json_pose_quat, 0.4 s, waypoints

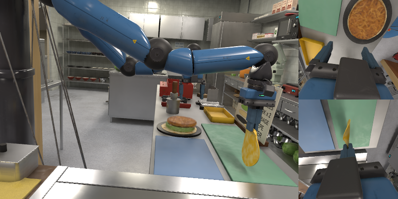R 709 -337 154, 0 0 -100, 100 -10 0, 4. L 656 117 156, 6 -2 -100, -99 9 -6, 94. Base. Camera 264 -998 373, 16 97 -21, 99 -14 7
{"right": {"position": [0.709, -0.337, 0.154], "rotation": [0.001, 0.740, 0.673, -0.002], "gripper": 0.004}, "left": {"position": [0.656, 0.117, 0.156], "rotation": [0.015, -0.675, 0.738, -0.027], "gripper": 0.094}, "base": [0.000, 0.000, 0.000]}

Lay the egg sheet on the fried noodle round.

{"right": {"position": [0.717, -0.200, 0.225], "gripper": 0.000}, "left": {"position": [0.668, 0.141, 0.151], "rotation": [0.005, -0.677, 0.736, -0.032]}}
